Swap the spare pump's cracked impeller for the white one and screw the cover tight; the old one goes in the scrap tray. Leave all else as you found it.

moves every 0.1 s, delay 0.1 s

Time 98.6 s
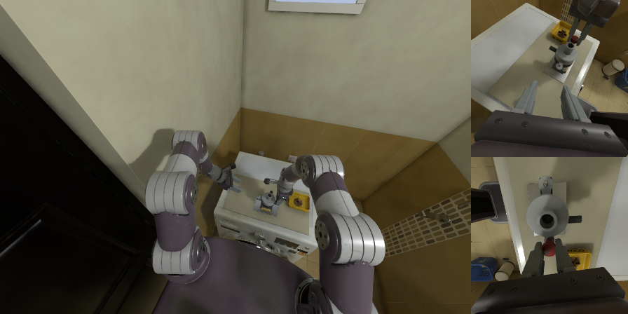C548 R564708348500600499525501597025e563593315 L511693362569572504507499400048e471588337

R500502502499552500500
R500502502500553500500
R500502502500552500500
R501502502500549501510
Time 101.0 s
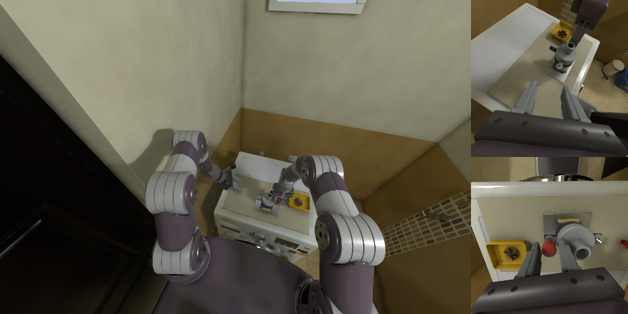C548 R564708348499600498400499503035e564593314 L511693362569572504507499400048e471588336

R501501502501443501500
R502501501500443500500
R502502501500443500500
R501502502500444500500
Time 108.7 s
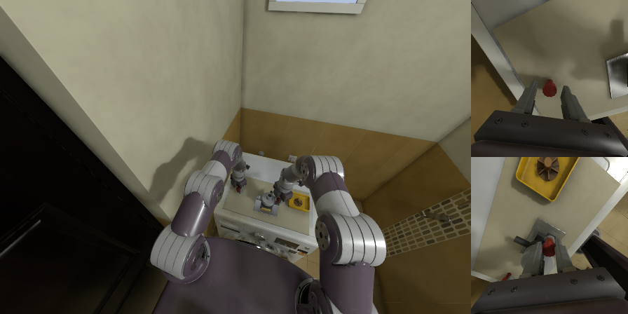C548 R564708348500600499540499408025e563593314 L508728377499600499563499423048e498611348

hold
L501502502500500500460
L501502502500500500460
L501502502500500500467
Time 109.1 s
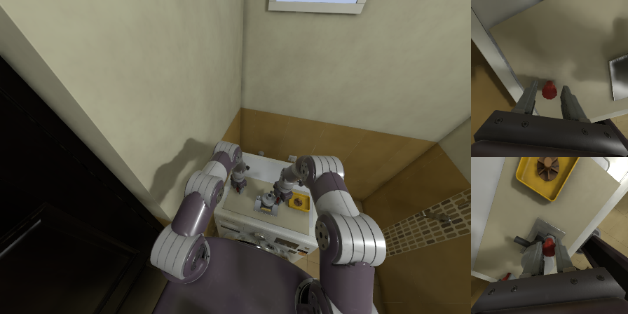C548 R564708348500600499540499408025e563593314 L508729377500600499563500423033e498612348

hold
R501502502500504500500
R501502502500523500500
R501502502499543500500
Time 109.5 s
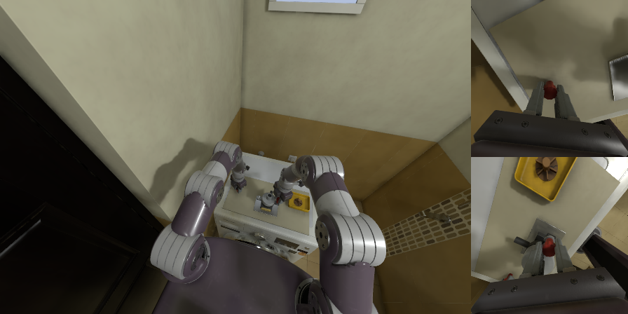C548 R564708348500600499534499406025e563593314 L508729377500600499563500423025e498612348

R501502502499553500500
R501503502499556500500
R501503502499556500500
R501503501499556500500
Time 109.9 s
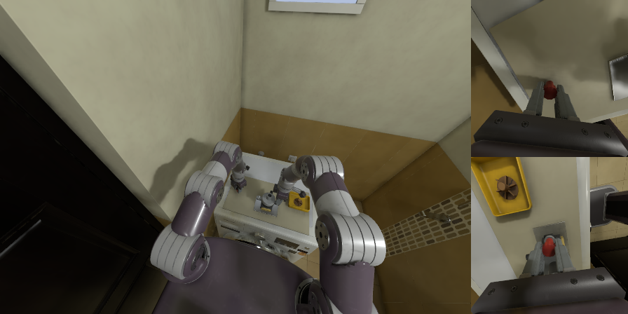C548 R564708348500600499459499409025e563593314 L508729377500600499563500423025e498612348

R501503501499556500500
R501503501499556500500
R501503501499556500500
R500503501499556500500
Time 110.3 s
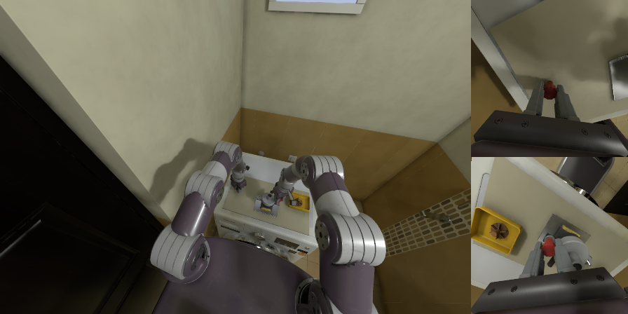C548 R564708348500600499405500469025e563593314 L508729377500600499563500423025e498612348

R500503501499556500500
R500503501499556500500
R500503501499556500500
R500503501499556500500
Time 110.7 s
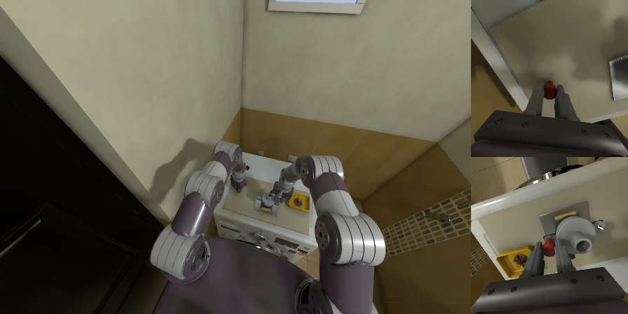C548 R564708348500600499413501549025e563593314 L508729377500600499563500423025e497612348

R500503502499556500500
R500503502500556500500
R500503502500556500500
R500503502500556500500
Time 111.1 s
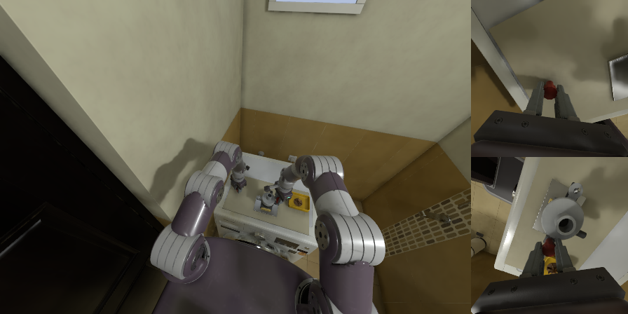C548 R564708348500600499477501597025e563593315 L508729377500600499563500423025e497612348

R500504502500556500500
R500504502500556500500
R500504502500556500500
R500504502500553500500
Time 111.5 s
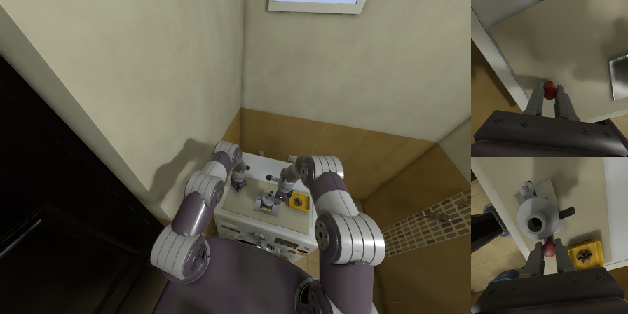C548 R564708348500600499555501584025e563593315 L508729377500600499563500423025e498612348

R500504502500534500500
R501504502499514500500
hold
R501504501500502501500
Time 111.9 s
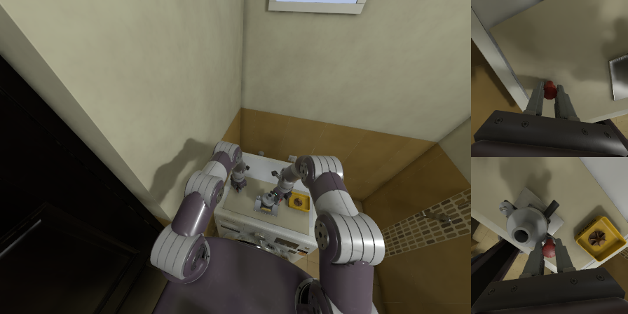C548 R564708348500600498583501556025e563593315 L508729377500600499563500423025e498612348

hold
hold
R501504501500501501513 L502493502
L502482502
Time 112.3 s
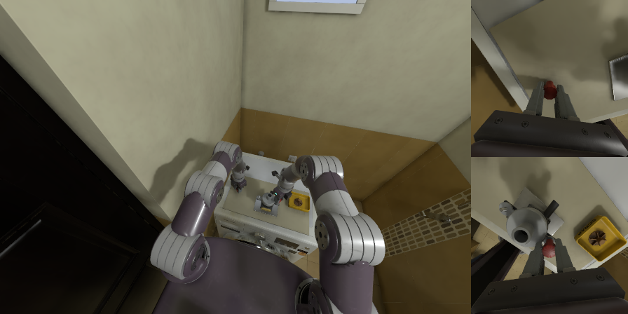C548 R564708348500600499583501556024e563593314 L508728377500600499563500423025e498612348

L501469501
R501502502500501500500 L501459500499501500500
L506454498
R501501502 L512456494499501500500
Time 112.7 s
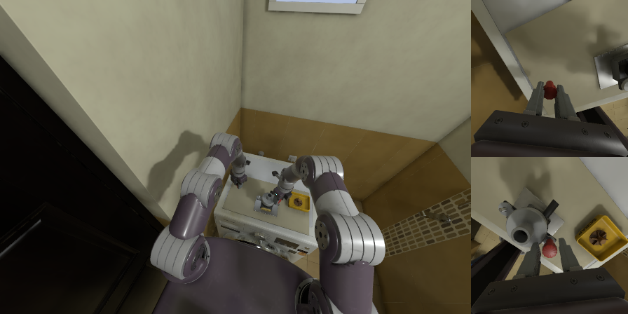C548 R564709348499600499584501555037e563593314 L509713377500600500563500422025e497600346

R501494502 L524466487499502500500
R502485501500500500504 L534478479
R505475498503501501500 L541489474499502501500
R510471494507502503509 L543497472499502500500
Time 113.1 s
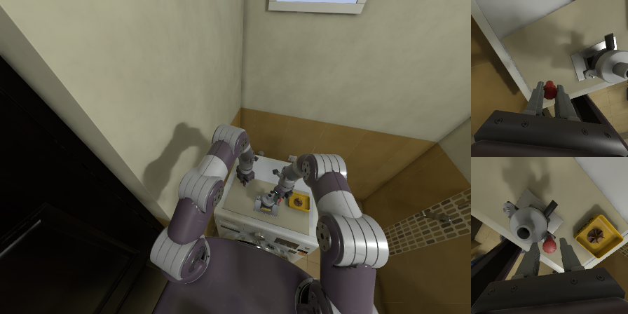C548 R564704347499600499584501555041e563591313 L519700369500600499561500421025e501586339

R516475490513504506500 L543501472
R521483487517506508509 L540502475500501499500
R525488486518507507500 L530506483
R526489485518507507508 L518509491
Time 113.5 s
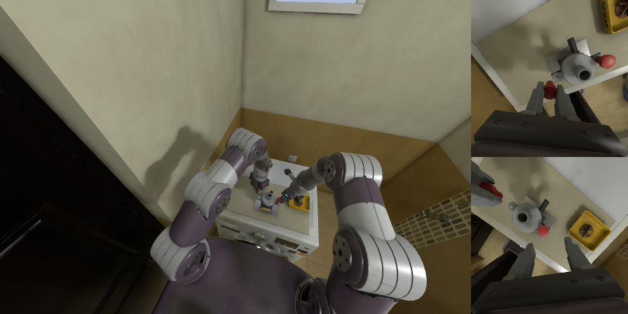C548 R571693343491597521587498548059e569578303 L536699358500600500560500420025e512585331

R524489485518507508500 L508508497
R523489485519507510508e504510433 Le501494495
R523489484519506510500e506505448 L500503502500501500500e499492496
R524489485518505510505e509499464
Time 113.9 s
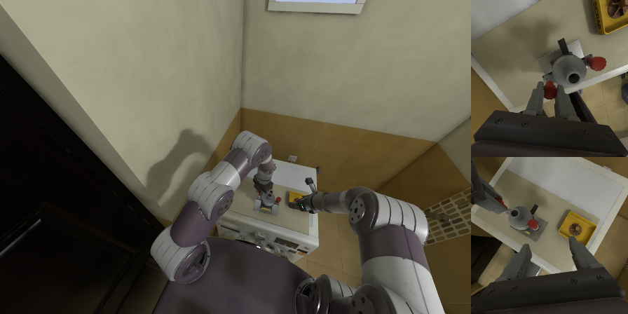C548 R581687335483586548593497538075e574581278 L538701357500600499559499420025e515587331

R522490489515505508500e510496475
R517492492512504506500e509497481
R510496496507502504500 L501502502
hold
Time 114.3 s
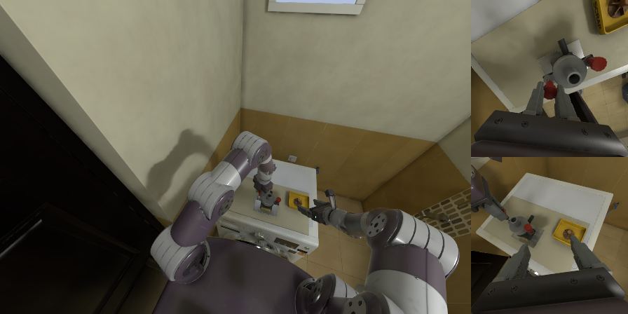C548 R589684330478572566595500531080e579583269 L538702357500600499559499419025e515588331

hold
hold
L499505502
L498509503
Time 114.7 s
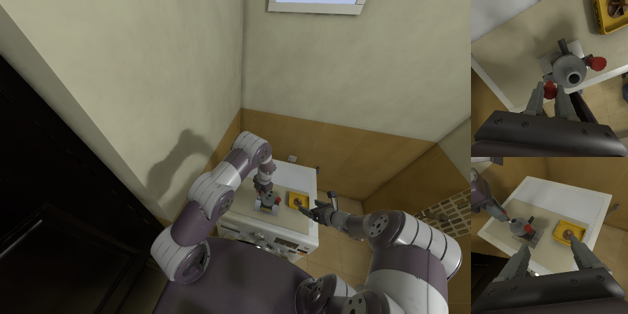C548 R590683330478571566595501531080e581583269 L539702357500600499559500419025e515587331

L498511503
L499511502
L500512502
L501511502
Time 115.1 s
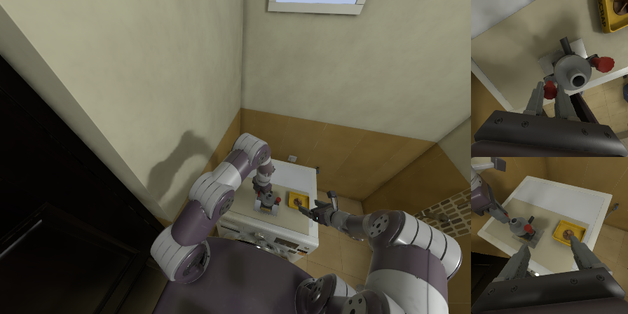C548 R589683330478571566595501531080e580583269 L538706357500600499559499419025e516590332

L501507502
hold
hold
hold
L500502502500522500500
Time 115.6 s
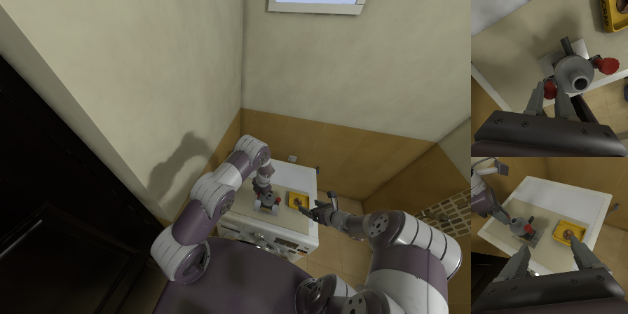C548 R589683330478571566595501531080e580583269 L538708357500600499559500419025e516592332

L500502502500545500500
L501502502500555500500
L501501502500556500500
L501501501500556500500
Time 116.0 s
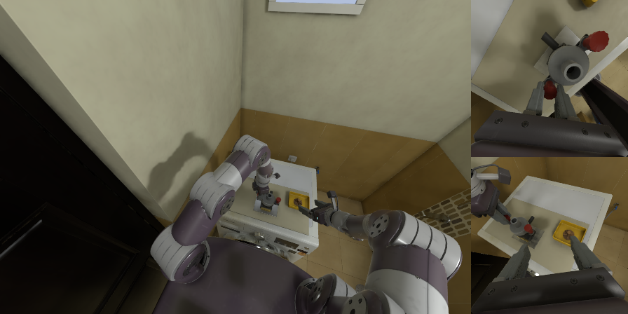C548 R590683329478571566595501531080e581583268 L538708357500600499510499401025e516592332

L501501501500556500500
L501501501500555500500
L502501502500555499500
L502501502500556499500
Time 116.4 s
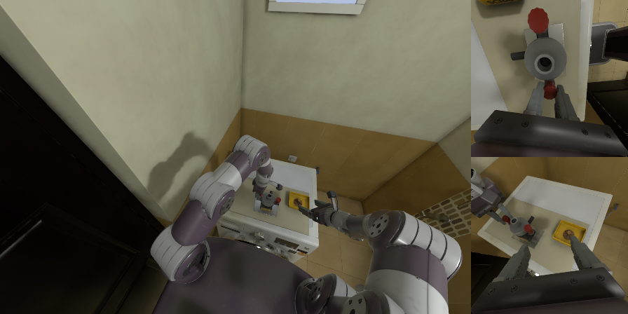C548 R590683329478571566595501531080e581583268 L537708356500600499434499425025e516592332

L502501502500556499500
L502501501500556499500
L501501501500556499500
L501501501500556499500
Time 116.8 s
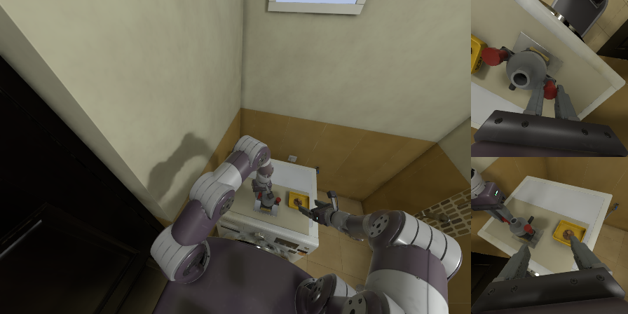C548 R589683329478571566595501531080e580583268 L538708357499600499400499497025e516593332

L501501501500555499500
L501501501500555499500
L500501501500556499500
L500501502500556499500
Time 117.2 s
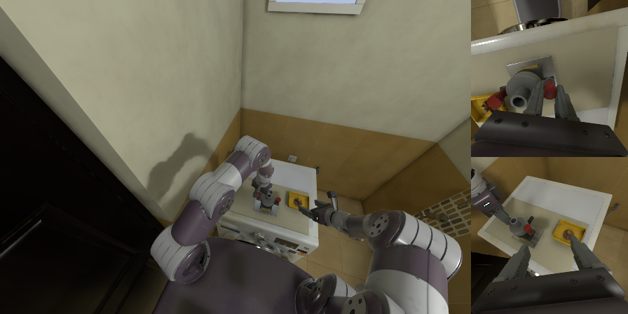C548 R589683329478571566595501531080e580583268 L538708357499600499430500571025e516593332

L500500502500556499500
L500500502500556499500
L500500502499556499500
L500500503500555499500
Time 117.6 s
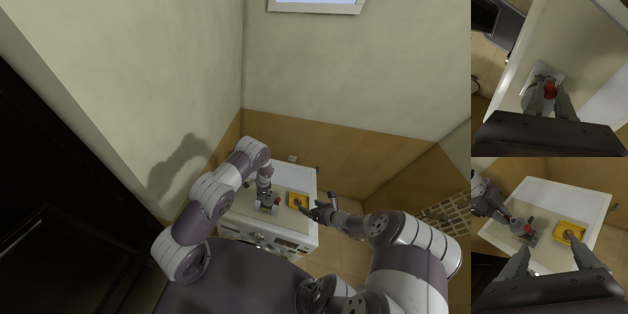C548 R589683329478571566595501531080e580583269 L538709356499600499505501600025e516593332

L500500503500555499500
L500500503500556499500
L500500503500556499500
L500500503500556499500
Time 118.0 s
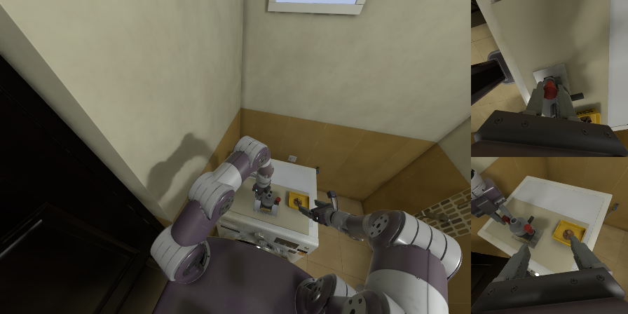C548 R589683330478571566595501531080e580583269 L538709356500600499577501564025e516593332

L500500504500555499500
L500500504500555499500
L501500504501552499510
L501501503501533499500
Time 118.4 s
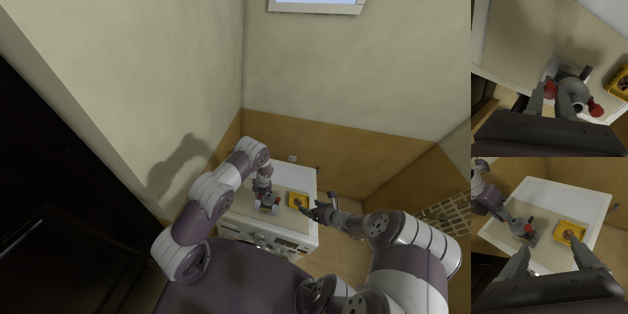C548 R589683330478571566595501531080e580583269 L537709356499600498599500488025e516593332

L501500503500512499500
L500502502500502500500
L501502502500496500500
L501502502500476500500
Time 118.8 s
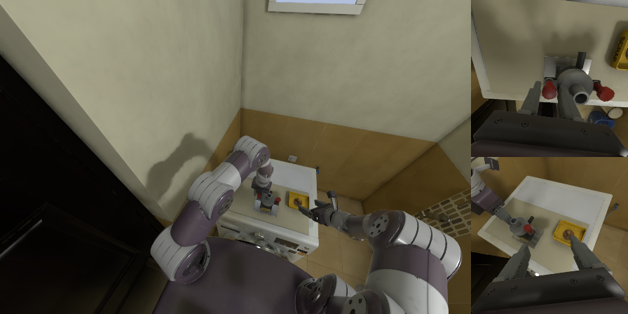C548 R589683330478571566595501531080e580583269 L538708357500600499591500459035e516593332

L500502502500456500500
L500502502499446501500
L500502502499444501500
L501502502500443501500
